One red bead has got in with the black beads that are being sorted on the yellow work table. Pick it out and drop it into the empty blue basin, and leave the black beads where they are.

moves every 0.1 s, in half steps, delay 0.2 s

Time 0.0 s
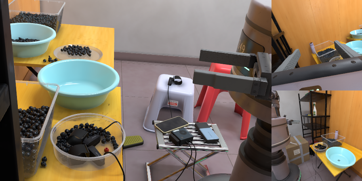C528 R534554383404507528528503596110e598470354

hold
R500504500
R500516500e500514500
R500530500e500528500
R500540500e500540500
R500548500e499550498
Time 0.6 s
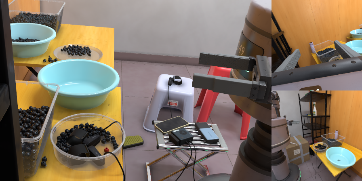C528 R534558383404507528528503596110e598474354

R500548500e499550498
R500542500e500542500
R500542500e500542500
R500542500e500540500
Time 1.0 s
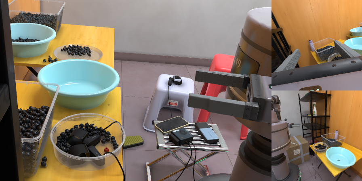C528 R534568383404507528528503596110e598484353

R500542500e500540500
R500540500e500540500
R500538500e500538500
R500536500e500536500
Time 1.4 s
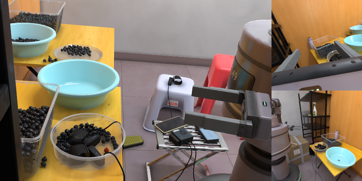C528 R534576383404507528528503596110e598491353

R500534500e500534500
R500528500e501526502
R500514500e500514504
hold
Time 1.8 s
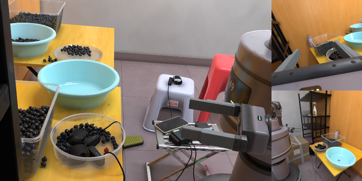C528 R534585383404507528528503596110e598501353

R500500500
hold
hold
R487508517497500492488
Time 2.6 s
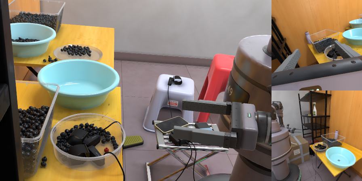C528 R529588390406519528529503596110e590496357

R460538563489502464471
R460542563489502464500
R460544561489502464488
R462546560489502464500
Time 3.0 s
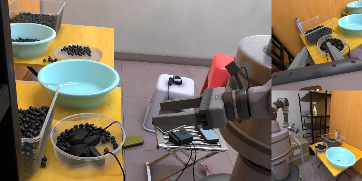C528 R520597404415546526531503595062e568488370

R464550559489500464488
R464552556489500464500
R465554553489502464488
R468558551488502465500
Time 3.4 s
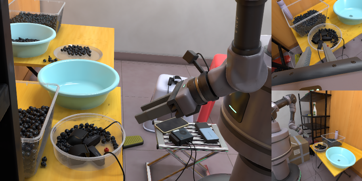C528 R511608417431569523533502594038e547483393

R469560548488502465500
R471560544490502466500
R476558537491500468500
R482550528490500473500
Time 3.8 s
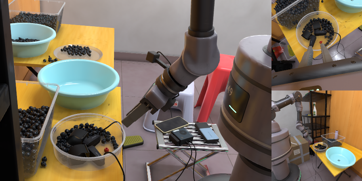C528 R504621427451586517535501594026e537483415

R487536520493500481500
R494518509496500490500
hold
R500500500
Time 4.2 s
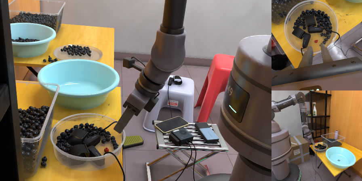C528 R501629432464592513535500594026e533487424

R500500500
R497502499500502500500
R490516499500504500500
R481534500500508500500
R476552503500512500500
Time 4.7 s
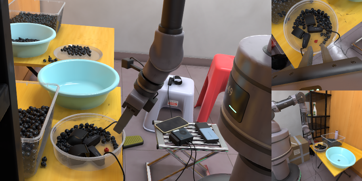C528 R500630432465593513536500593026e532489424

R475562506500512500500
R477560508
R479552508500502500500
R484542508
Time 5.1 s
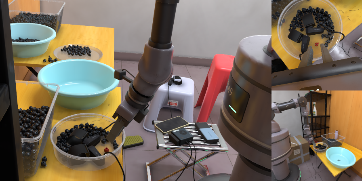C528 R495642433466593516543500590026e528501424

R489532505
R492524503
R493518504
R497510502
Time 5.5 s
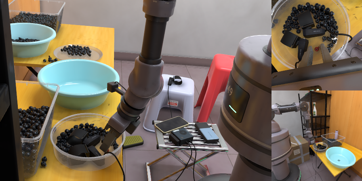C528 R492651434467593516543500590026e526509425

hold
hold
R500500500500500500474
hold
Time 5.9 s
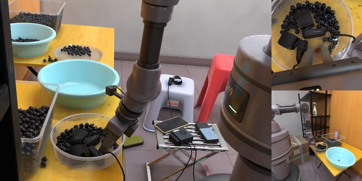C528 R491653435466593516543500590026e526511425

hold
hold
hold
hold
hold
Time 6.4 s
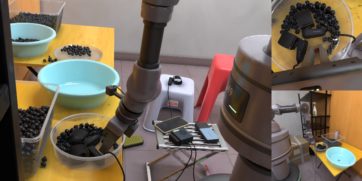C528 R491653435466593516543500590016e526511425

hold
R502484499
R504464500
R506444501
R504432502
R500424504
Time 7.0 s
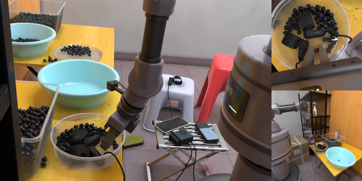C528 R492645435466593516543500590016e527503425

R498422508
R498434511
R495450510
R496472505
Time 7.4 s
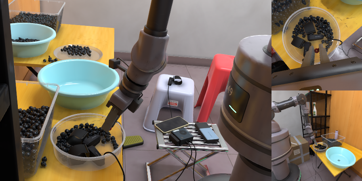C528 R492629436466593516543500590016e532488427

hold
hold
hold
R490496525
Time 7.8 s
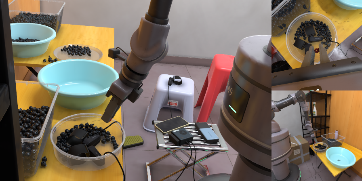C528 R491625437466593516543500590016e533485428

R478492552501502502500
R468488572501506502500
R462486586501508502500
R460486594502510503500
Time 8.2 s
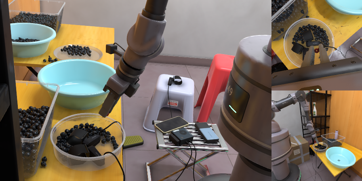C528 R487624447466593517545500589016e533484436

R459488597505514504500
R459490597506518506500
R459496599506518506500
R459502599506518506500
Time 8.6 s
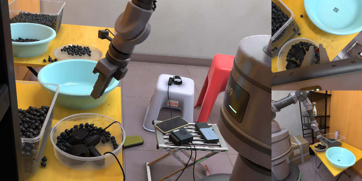C528 R479621465466592521552500585016e533485446

R458508598506520506500
R458518595505520504500
R458528595505518504500
R460540589503516505500
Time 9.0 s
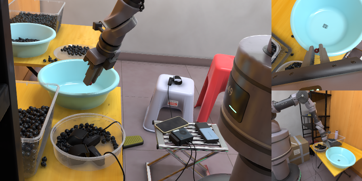C528 R470623490467590529565500576016e532494459

R461552581503514505500
R465566572505510504500
R470576561505506504500
R478574544502504503500
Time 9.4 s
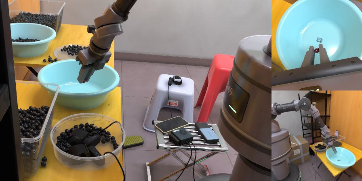C528 R462635508468588534573500569016e530512467

R484566531
R487552517
R494538509
R498522504
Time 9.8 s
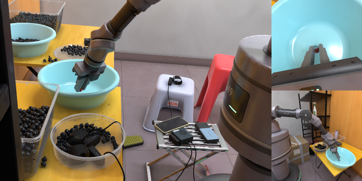C528 R459648515468588535574500568016e531528470

hold
hold
hold
R502500499500500500529
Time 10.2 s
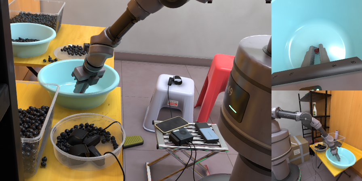C528 R458651516467587536574500568016e532535470

hold
R500500500
hold
hold
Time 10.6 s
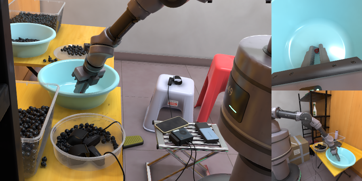C528 R458651516467587536574500568016e532534470

hold
hold
hold
R500490500
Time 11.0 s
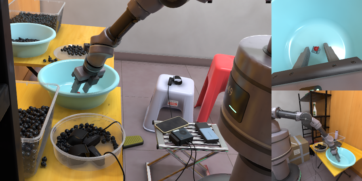C528 R458651516467587536574500568045e532535470

R500472500
R501452497
R504434495
R507420493
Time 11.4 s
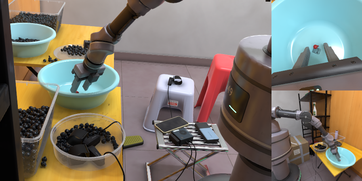C528 R458647516467587536574500568045e531531470

R510412489
R511412488
R513416487
R511430488
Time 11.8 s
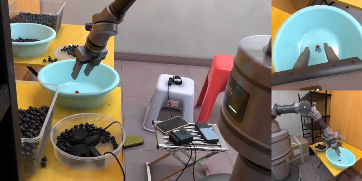C528 R460627514466587536574501568045e532508469

R508446490
R506466494
R503486498
R502498499
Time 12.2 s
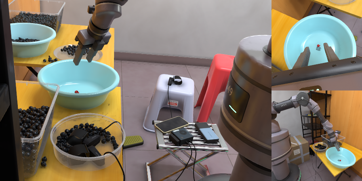C528 R462615512467587536574500568045e534498468

hold
hold
hold
hold
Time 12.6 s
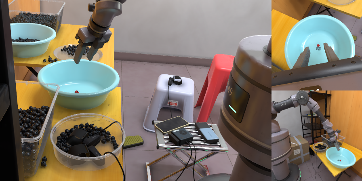C528 R462614512467587536574500568045e534496467

hold
hold
hold
hold
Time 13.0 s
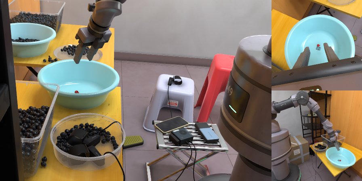C528 R462614512467587536574500568045e534496467

hold
hold
hold
hold
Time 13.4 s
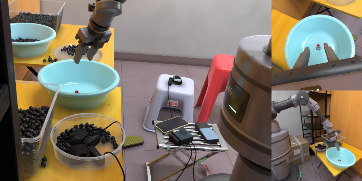C528 R462614512467587536574500568045e534496467

done
